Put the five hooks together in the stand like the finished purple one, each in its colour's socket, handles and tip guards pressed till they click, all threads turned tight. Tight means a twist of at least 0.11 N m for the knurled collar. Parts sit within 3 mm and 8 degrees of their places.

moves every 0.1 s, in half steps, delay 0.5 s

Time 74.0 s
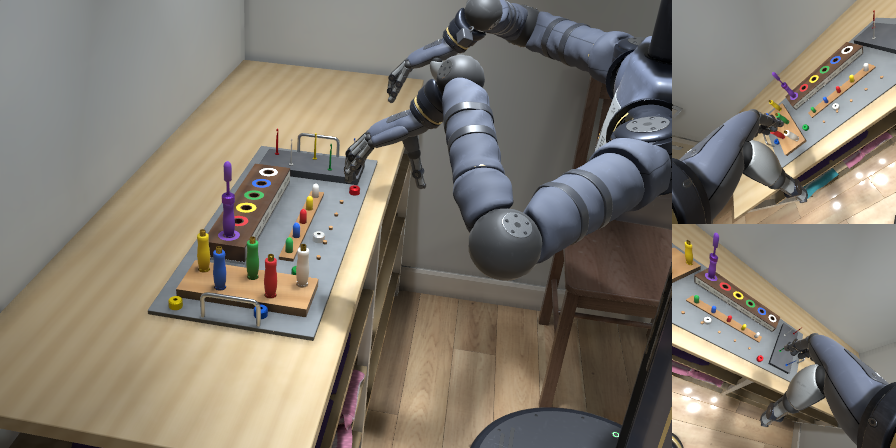C530 R550646641500600500404500528096t515488623i521606624m504606625r487607622l472604602e612621702 L528648554500600500596500472096t515512623i521394624m504394625r487393622l472396602e562631472

hold
B504500498
B516500494
B531500489
B543499484
B552499480
B557499480
B557499481
B552499481
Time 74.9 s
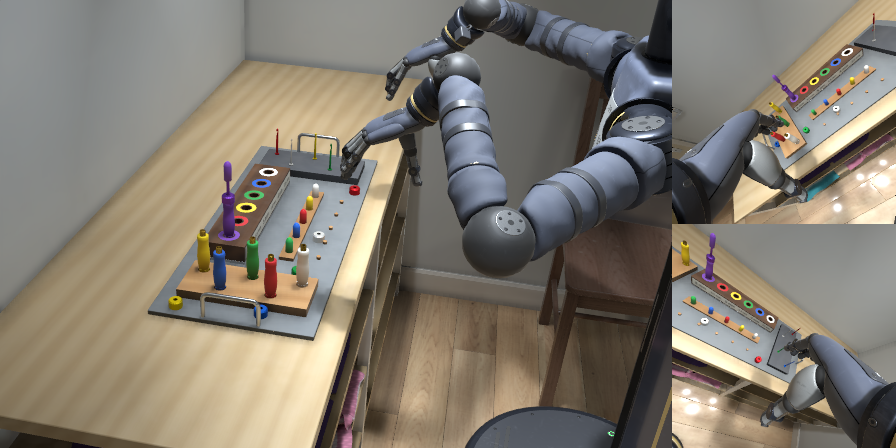C530 R546646644499600500404499529096t515488623i521606624m504606625r487607622l472604602e608621705 L523647557499600500596501471096t515512623i521394624m504394625r487393622l472396602e554631476

B543499485
B531500489
B516500495
hold
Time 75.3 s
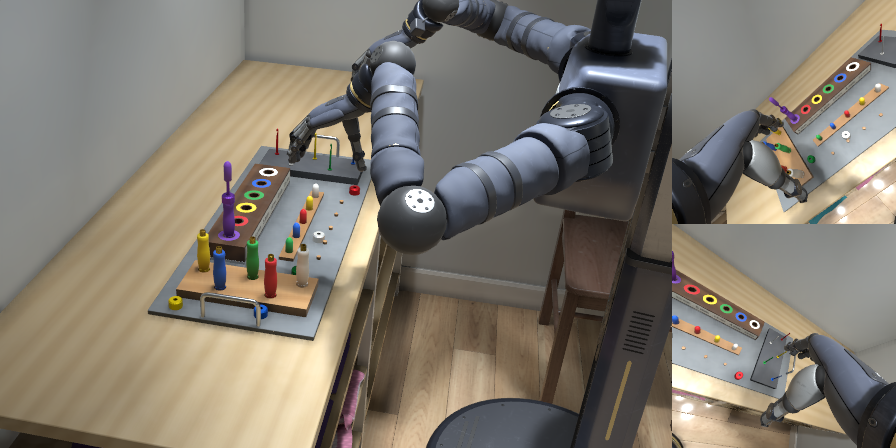C530 R526647659500600500406500535096t515488623i521606624m504606625r487607622l472604602e593621715 L498648573500600500594500465096t515512623i521394624m504394625r487393622l472396602e525631490

hold
hold
hold
hold
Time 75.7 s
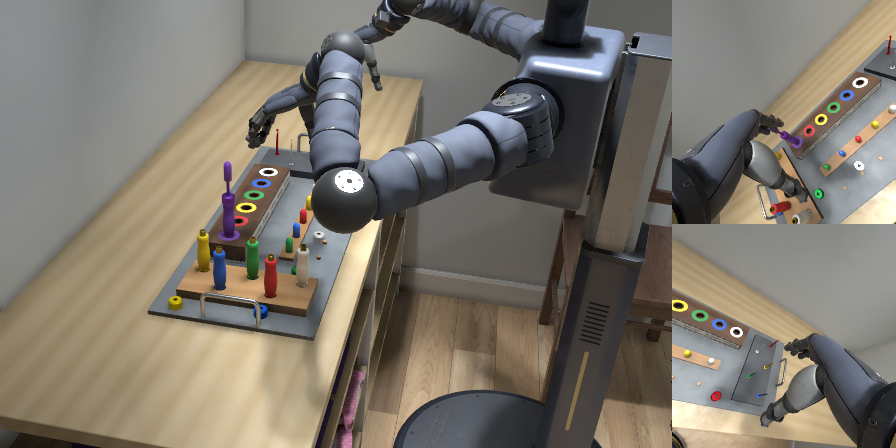C530 R515647668501600500408501539096t515488623i521606624m504606625r487607622l472604602e585621721 L483649584500600500592500462096t515512623i521394624m504394625r487393622l472396602e509631499

hold
hold
hold
Rm500498500
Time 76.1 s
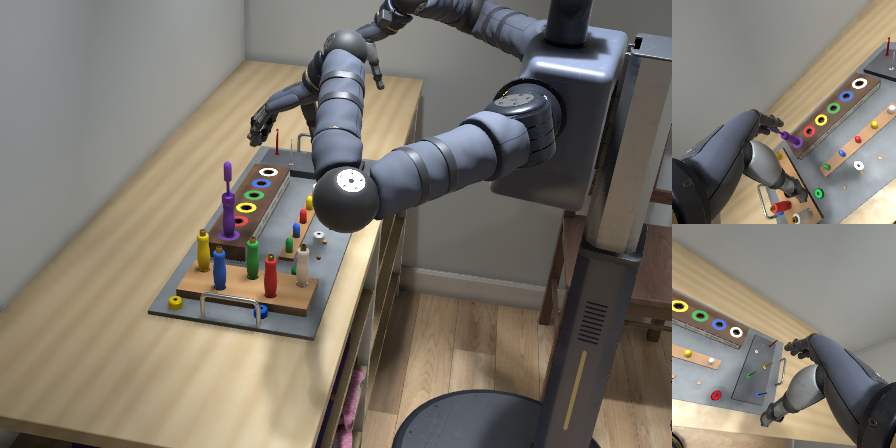C530 R516646667500600500408500539096t515488623i521606624m504606625r487607622l472604602e585621721 L485648583500600500592500462096t515512623i521394624m504394625r487393622l472396602e509631499

Ri498500500m500481499r500489501l500498501
Ri496500500m500456485r500458494l502476507
Ri495500500m502445462r502437467l506446496
Rm502459456r503450448l507439468
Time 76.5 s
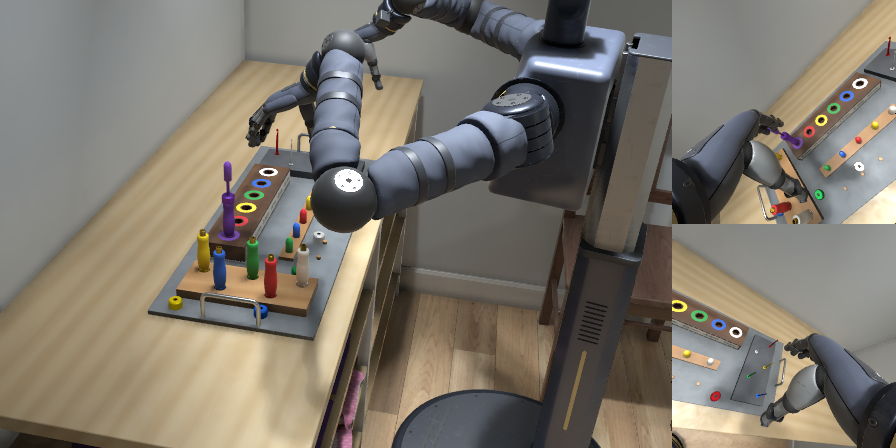C530 R516646667500600500408500539096t515488623i521606624m504606625r487607622l472604602e585621721 L485648583500600500592500462096t515512623i521394624m504394625r487393622l472396602e509631499

Ri498500500m502483469r502477457l505462455
Rl501489465
Rm500499494l500500486
Rm500500496r500500498l500501494
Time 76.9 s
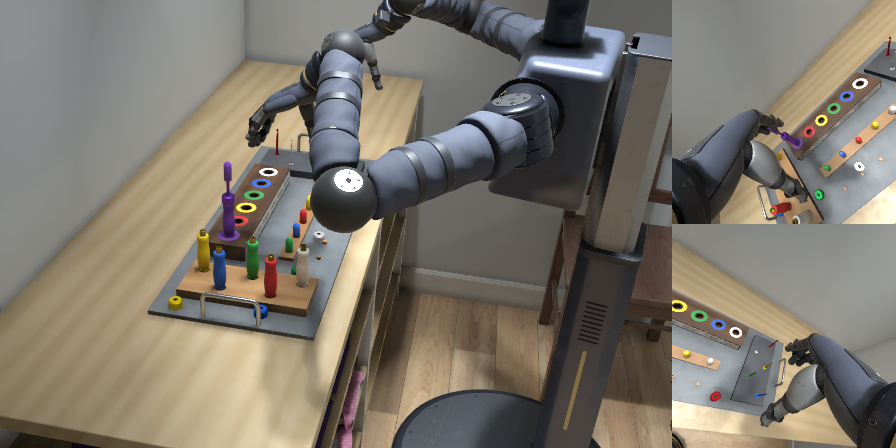C530 R516646668500600500408500539080t515488623i517606624m504561609r488562613l474577609e585621721 L485648583500600500592500462096t515512623i521394624m504394625r487393622l472396602e509631499

Rm500500497r500500498 Lm500502500
Rr500500498 Li498500500m500519499r500511501l500502501
Rr500500498 Li496500500m500544485r500542494l502524507
Li495500500m501555462r502563467l506554496
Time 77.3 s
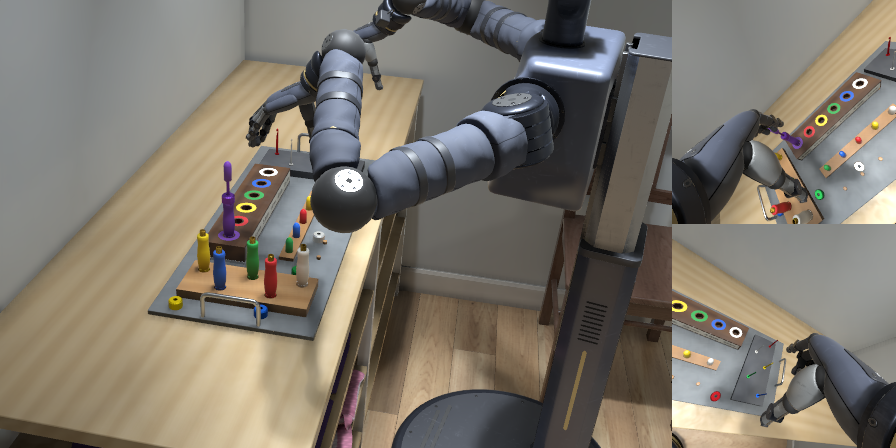C530 R516646668500600500408500539072t515488623i515605624m506544578r490539571l478538563e585621721 L485648583500600500592500462096t515512623i521394624m504394625r487393622l472396602e509631499

Rr500500498 Lm502541456r503551448l507561468
Rr500501499 Li498500500m502517469r502523457l505538455
Rr500501499 Ll501510466
Lm500501494l500499484
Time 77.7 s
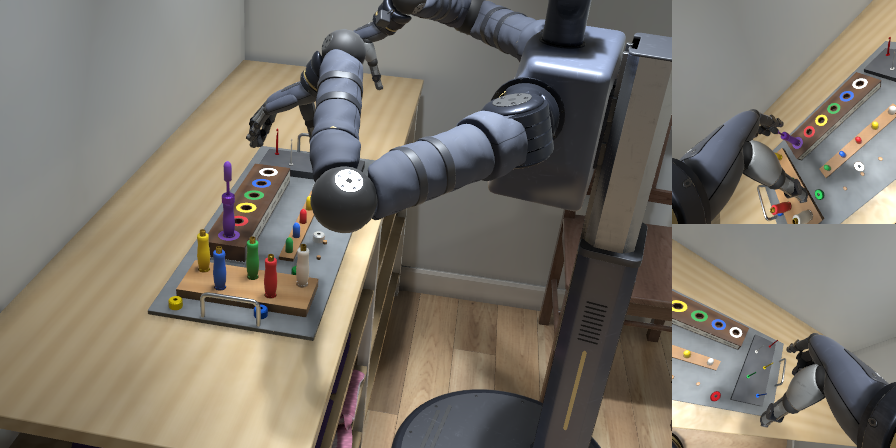C530 R516646668500600500408500539072t515488623i515606624m506544575r490539568l478539560e585621721 L485648583500600500592500462086t515512623i518395624m504428617r487423620l473411608e509631499

Rt500501500i500499500 Lt500499500i500501500m500500496r500499495
R495504511501492502500t500509502i500491502 L503512488498504501500t500491501i500509501l501500496
R488512531502480506500t500512501i500488501 L509528469497508502500t500487501i500511501
R482518550503466510500t500514499i500485496 L517544448492514503500t500485501i500515501
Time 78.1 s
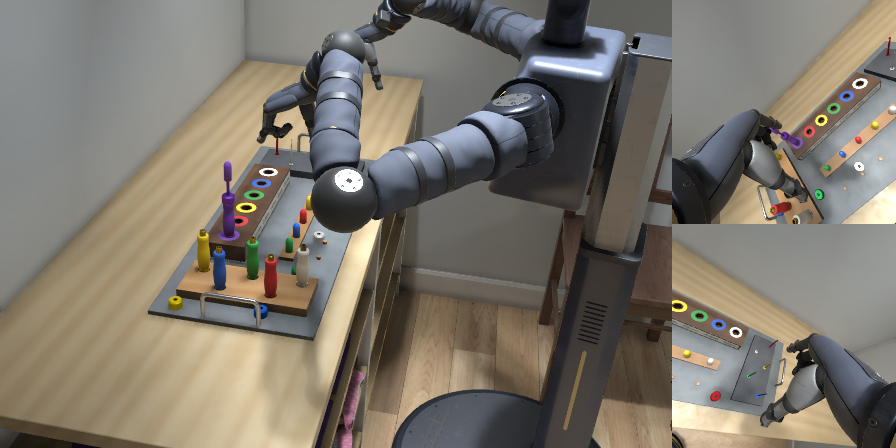C530 R516646668500600500408500539072t515488623i515606624m506544575r490540567l478539560e585621721 L485648583500600500592500462072t515512623i516395624m506456579r490461571l479462566e509631499

R479520560503452515500t500511495i500488492 L522554438489520505500t500487500i500514500
R481522556502454516500t500511489i501486483 L523558432487524507500t500487500i500513500
R486522542501468512500t501512484i501489486 L523558429487526507500t500486500i500512500
R490516524500482507500t501511487i501490491 L523560429489526508500t500497500i500502500
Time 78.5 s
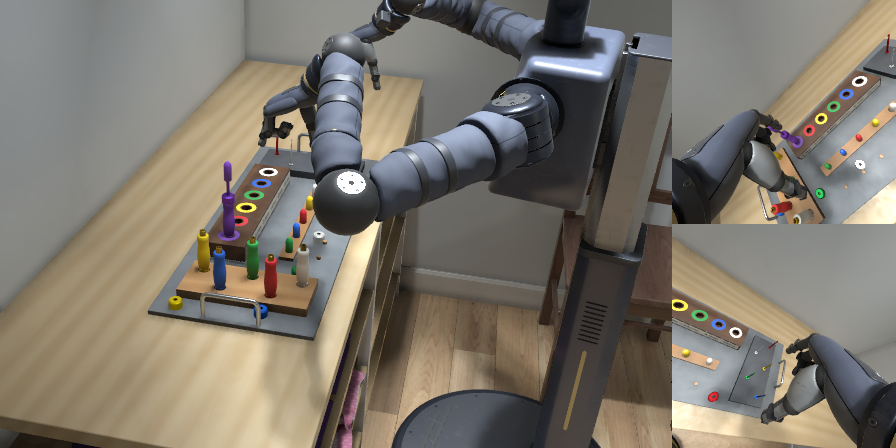C530 R514648672497600501404497528056t515498625i516594625m506544575r490540566l478539560e589623723 L486652578499600498591501458056t515502624i516405625m506456575r490460566l479461560e512632494

R496506508500494503500t501512492i501490498 L523560429489524508500t501484498i501516498m500500498r500500498l500500499
Rt500510497i500495500 L520552439492520506500t500499500i500504500m500500499r501500500l500500501
Rt500504499i500495500 L514542458495514503500t499498500r500500501l500500501
Ri500497500 L506528478497508502500t500490498i500510498r500500499l500500499
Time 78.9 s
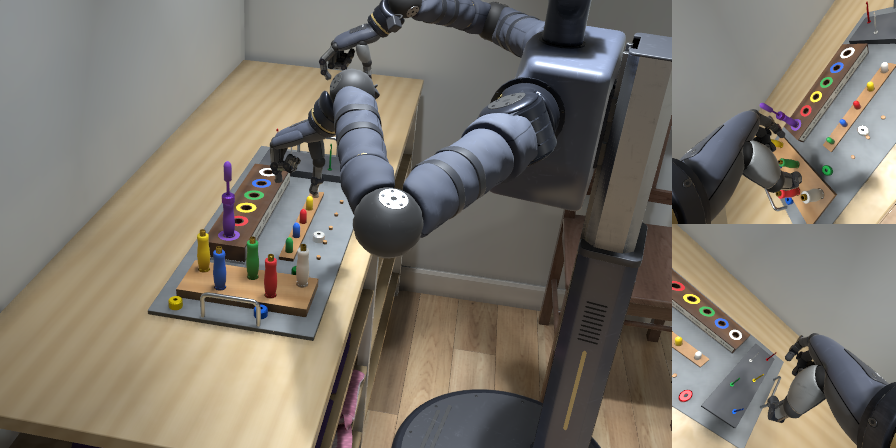C530 R510653682489599500401489501034t516512614i516578610m506544575r490540566l478539560e604627727 L490663565493599490583500444034t515487624i516420625m506456575r490460566l479461559e529628477

Rt500499500 L503512493t502472493i503527492m500500497r500500497l500500497
Rt500502500 Lt500494499i500505499m500501500r500500499l500500499
Rt501504500 L500500500t499511502i498486503m500500501r500500502l500500501
Rt500502499i500497499l501500499 Lr500500502
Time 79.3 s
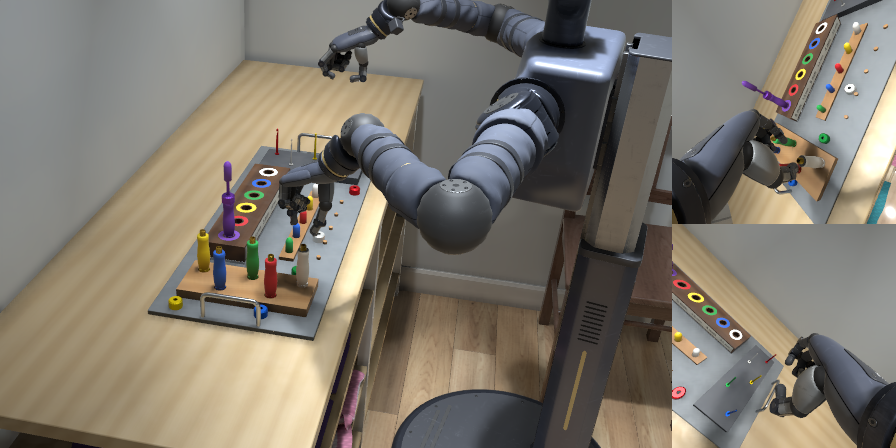C530 R510653683487599500401487499018t517524606i517569608m506544575r490540566l478539560e605628728 L494675552487598485573500432024t515481624i516427625m506456574r490460566l479461560e545617467

R500500500t501506498i502492497m500500497r500500497l501500498 Li499490502
Rt500502500i500498500m500500499r500500499l500500499
Rt501506499i501495499m500500498r500500498l500500498
Rt500498502i499505502m500500502r500500501l500500501
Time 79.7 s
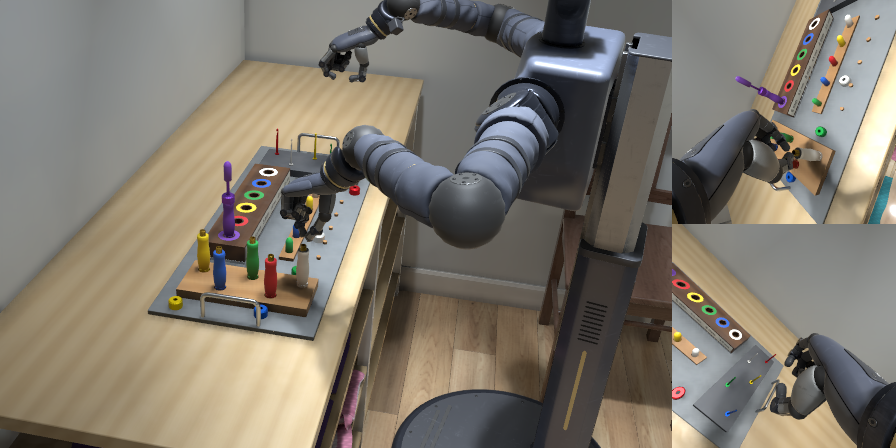C530 R510653683487599500401487499015t517525606i517567608m506544575r490540566l478539560e605628728 L494677551486598485572500431008t515470622i516436624m506457573r490460565l478461558e547616467

Rt500498501i499504501
hold
hold
L500504500t501499501i500502500
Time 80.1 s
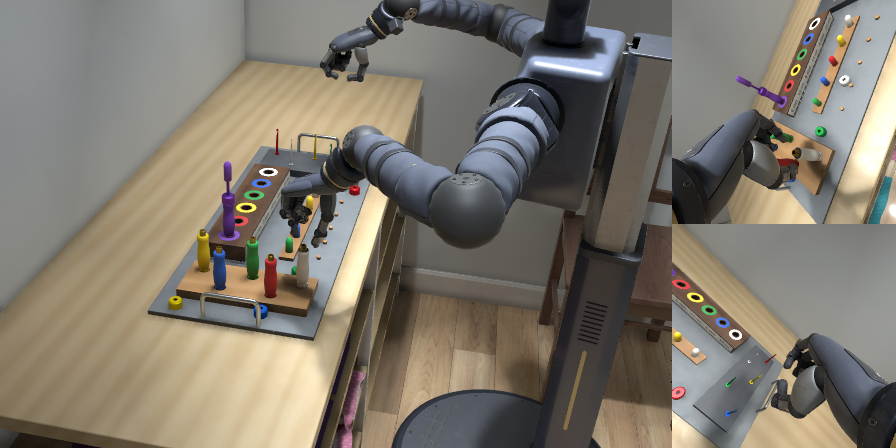C530 R510653683487599500401487499009t517529605i518563607m506544573r490540565l479539558e605628728 L494677551486598485572500431024t515480624i515426626m506456574r490460566l478461559e547616467

L500522500t501495501i500506500
L503540500t500495500
L502544499t500494500i500506500
L500536500t500494500i500506500
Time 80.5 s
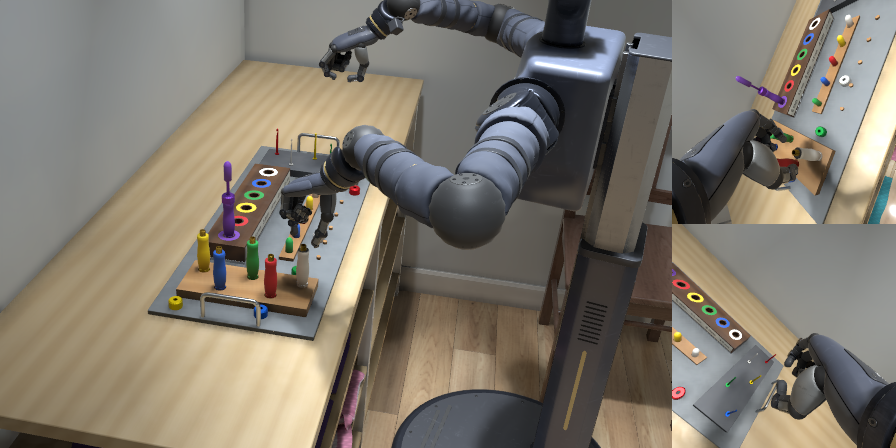C530 R510653683487599500401487499012t517528606i517566608m506544574r490540566l479539559e605628728 L494677551486598485572500431024t515480624i515426626m506456574r490460566l478461559e547616467

L500524500t500495500i500506500
L500512500t500495500i500506500
Lt500495500i501507500
Lt500498499i500503499
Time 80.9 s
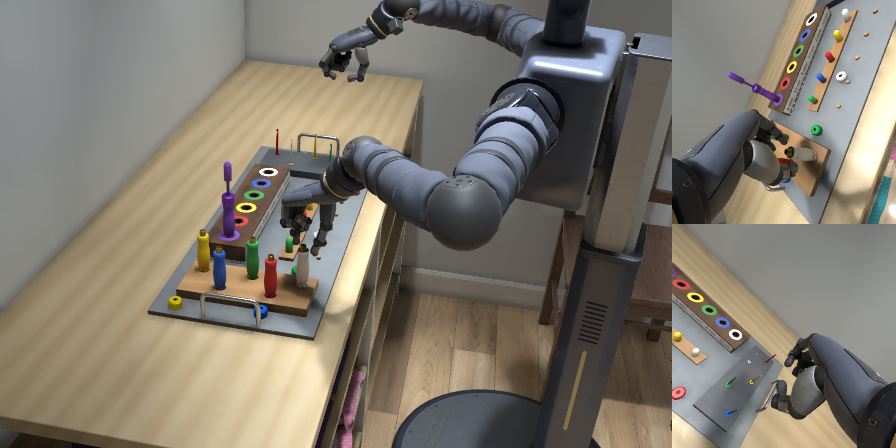C530 R510653683487599500401487499012t517528606i517566608m506544574r490540566l479539559e605628728 L495684551486598485572500431016t515475625i515432626m506456574r490460566l478461559e545618467

Lt501491497i502510496m500500499r500500499l501500499
Lt502484495i503516494m500500497r500500497l501500497
Lt502479493i503520493
L500494500m500500497r500500497
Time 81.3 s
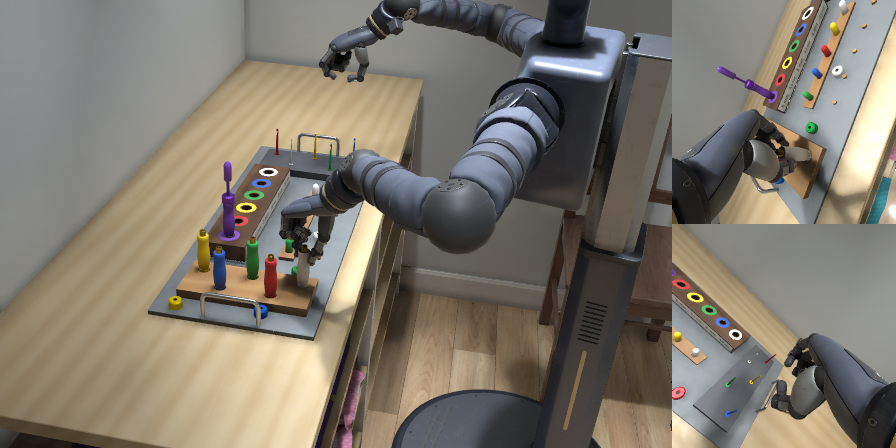C530 R510653683487599500401487499012t517528606i517566608m506544574r490540566l479539559e605628728 L494687551486598485572500431008t515470625i515438626m506456574r490460566l478461559e544619467

L500470500m500500497r500500497l500500498
L499446506m500500497l501499498
L495440531i504519492m500500497r500500497l501499498
L486446559m500500497r500500497l500499498
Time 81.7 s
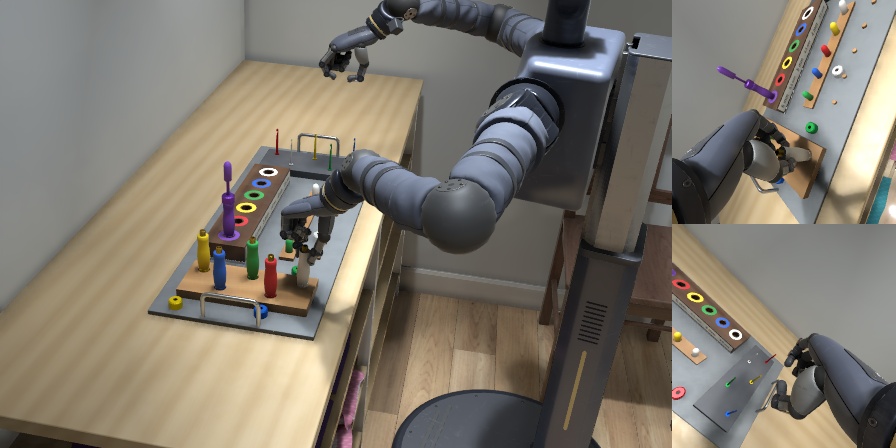C530 R510653683487599500401487499012t517528606i517566608m506544574r490540566l479539559e605628728 L494687551486598485572500431007t515470624i516439625m506456572r490460563l479461557e544619467

L478458582500500500500
L474470595m500500497r499499498l500500498e394572579
L478476600
L479478601m500500497r500499498l500499498
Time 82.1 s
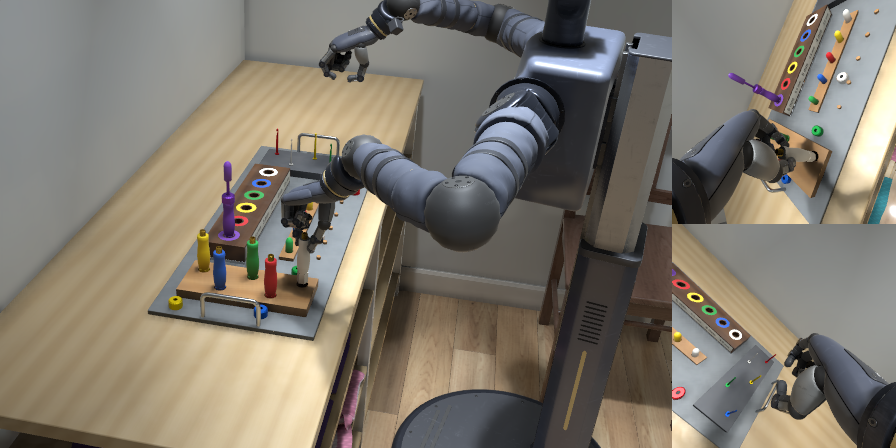C530 R510653683487599500401487499012t517528606i517566608m506544574r490540566l479539559e605628728 L494678554486598485572500431007t515469624i516440626m506456568r491460560l479460555e543619468

L482482602
L483486603t504480493m500499499r500499499
L481490604
L481492604
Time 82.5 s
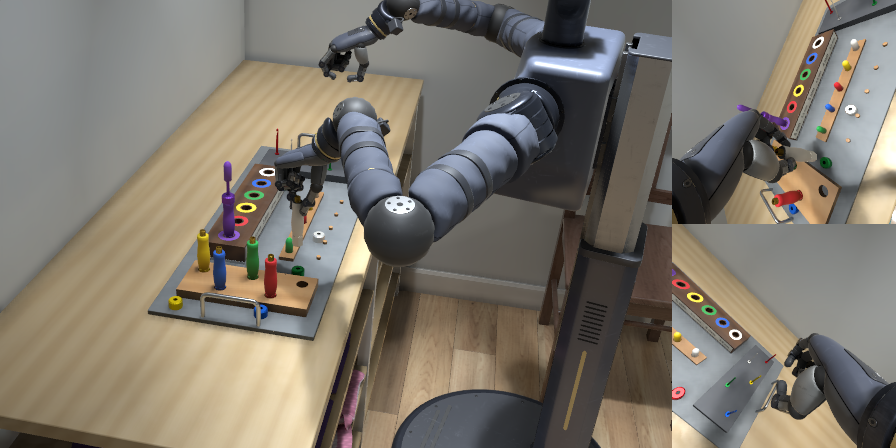C530 R509653683488599500401488499012t517528606i517566608m506544574r490540566l479539559e605628728 L489670573486598485572500431006t514469624i518440625m506456565r490459558l479460552e522634484

L483496603r499498499
L483500603e470500603
L480504603
L477506602
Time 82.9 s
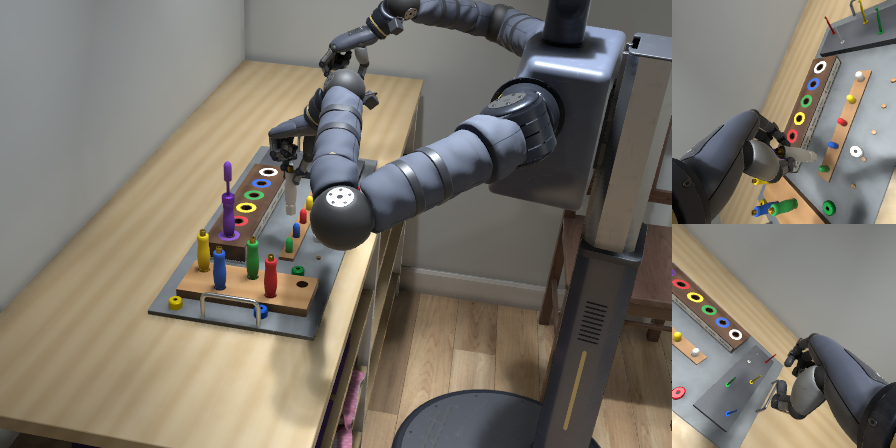C530 R509653683487599500401487499012t517528606i517566608m506544574r490540566l479539559e605628728 L485667596486598485572499431007t515469624i518439626m506455563r490459556l478459551e506642509

L476510601t505481493i501520492
L475514599
L472518599
L472522594501500502500
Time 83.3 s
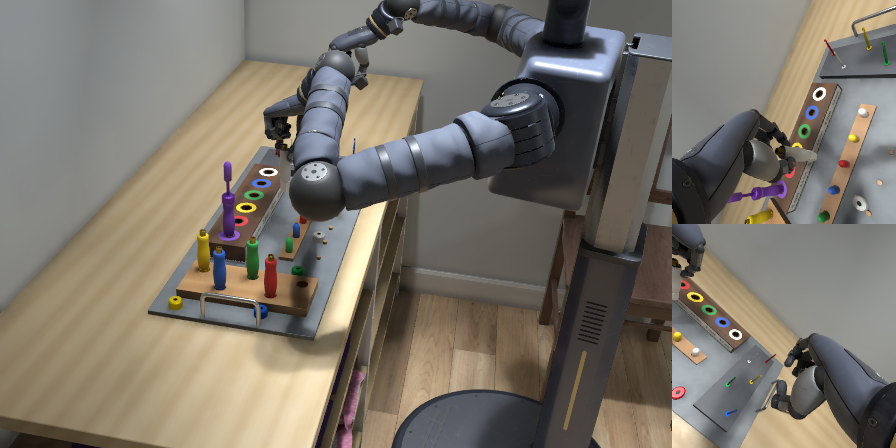C530 R510653683488599500401488499012t517528606i517566608m506544574r490540566l479539559e605628728 L481667619486598484572499431007t515469624i518439626m506455563r490457556l478458551e499643532

L476522576
L482520554t500481494
L488512528
L495504506
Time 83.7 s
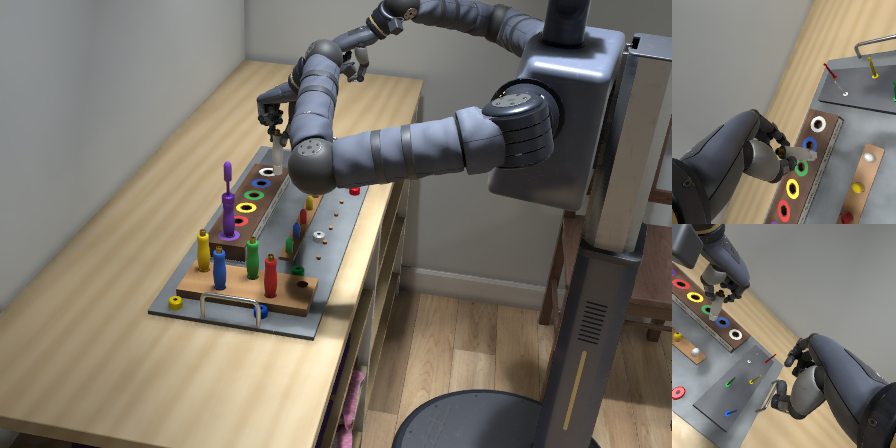C530 R510653683487599500401487499012t517528606i517566608m506544574r490540566l479539559e605628728 L475670641486598484572499431007t518469624i517439625m506455563r490457556l478458551e499643554

hold
hold
L497510500499504498500
L494518499498508497500e498498494
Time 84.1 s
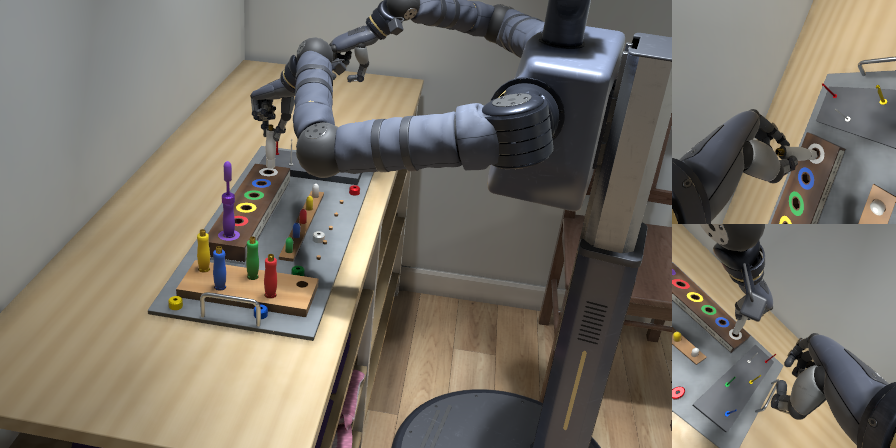C530 R510653683487599500401487499012t517528606i517566608m506544574r490540566l479539559e605628728 L471674654486598484572499431007t518469624i517439625m506455563r490457556l478458551e501642566

L496520498
L498516497
L500518497
L500520500
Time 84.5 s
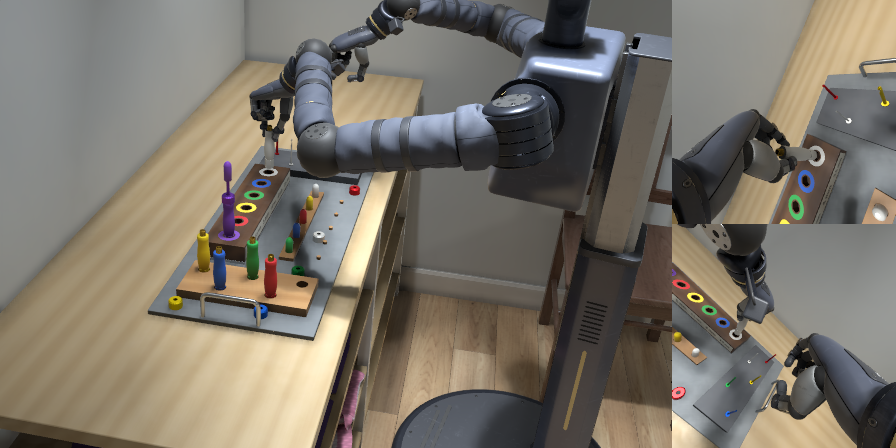C530 R510653683487599500401487499012t517528606i517566608m506544574r490540566l479539559e605628728 L471675654486598484571499430007t518469624i517439625m506455563r490457556l478458551e501643565

L500524500
L502530499
L499528498
L499534498497500500500
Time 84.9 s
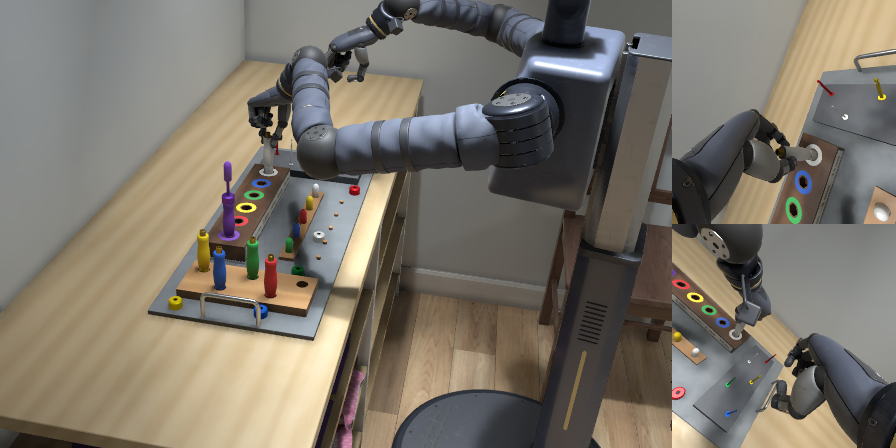C530 R510653683487599500401487499012t517528606i517566608m506544574r490540566l479539559e605628728 L470679654487598484570498428007t518469624i517439625m506455563r490457556l478458551e501644564

L499542498
L498542497t501481494
L498540494498500497500
hold
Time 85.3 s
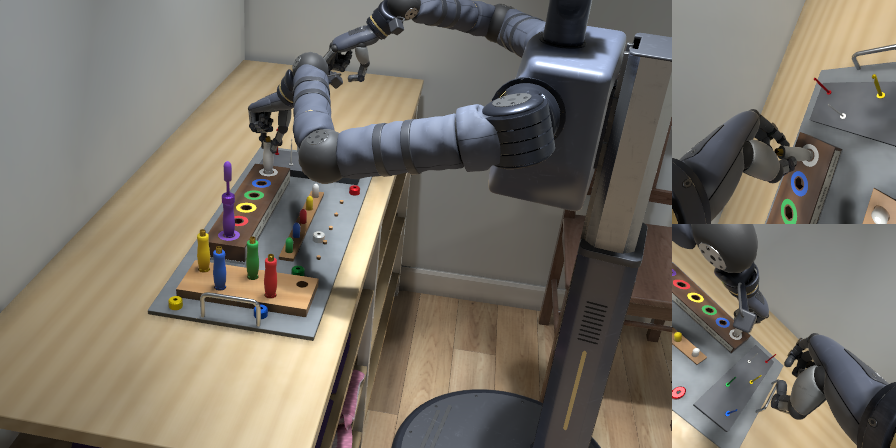C530 R510653683487599500401487499012t517528606i517566608m506544574r490540566l479539559e605628728 L470681654486598485570499428007t517469624i516439625m506455563r490457556l478458551e502645564

hold
L497518495t501485496i502515495
L497502495t500495499i500505499
L498474497t500501500i500499500
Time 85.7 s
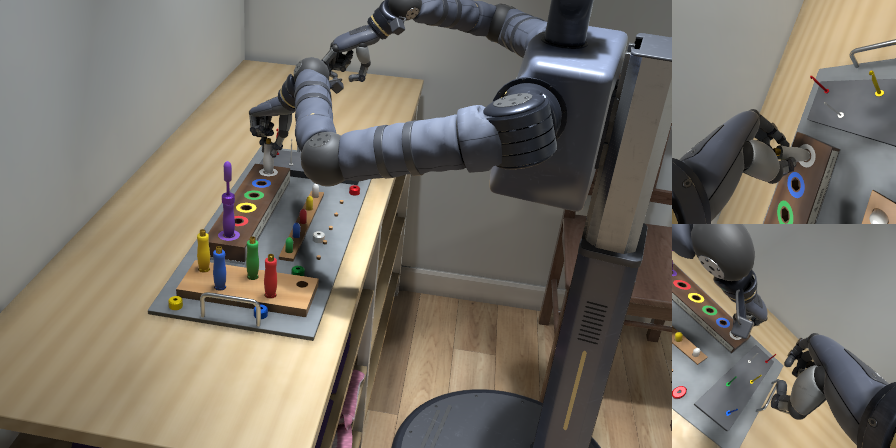C530 R510653683487599500401487499012t517528606i517566608m506544574r490540566l479539559e605628728 L471684654485598485570499428007t515470624i516440625m506455563r490457556l478458551e502647564

L499444491t500502500i500498500
L504426468500498500500t500503500i500497500
L513434439500496500500t500504500i500496500e481472450
L517456414500494500500t500508500i500490500m500502503r500502504l500501504
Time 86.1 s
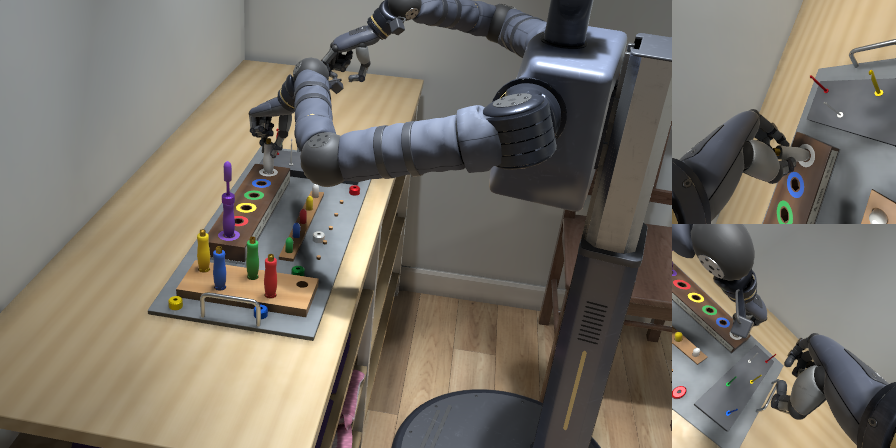C530 R510653683487599500401487499012t517528606i517566608m506544574r490540566l479539559e605628728 L470684654486598484569498428008t516470624i516439625m506455563r490457556l478458551e502646564

L515478398500492500500i499491500m500501506r500501504l500501503
L515494391500492500500m500500506r500502507l501502506
L514500389500492500500m500500506r500501504l500501503
L512506390499492498500i500499500m500500505r500500503l500500503
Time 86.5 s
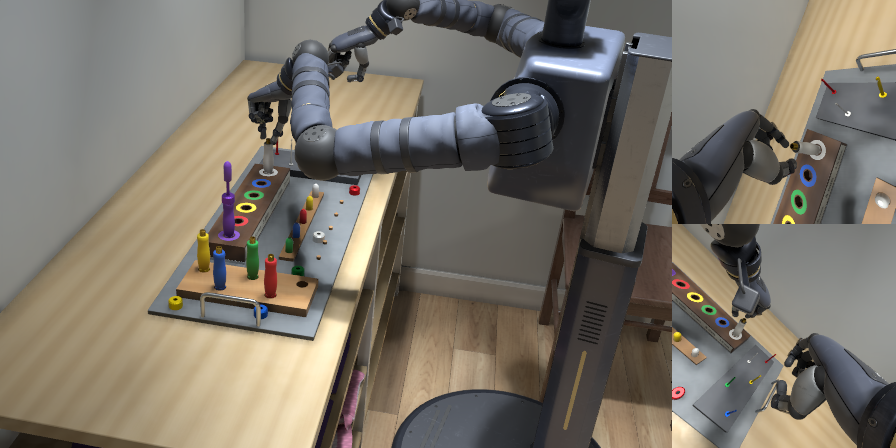C530 R510653683487599500401487499012t517528606i517566608m506544574r490540566l479539559e605628728 L471671647487598484571498429013t516473624i516436625m506455563r490457556l478458551e499641559

L507510389499490498500m500501504r500500502l500500502
L501514388499490498500r500500502l501501502e523498395
L497514389500490500500r500500502l501500501e531494392
L491514391500490500500m500500501r500500502l501500501e537488394
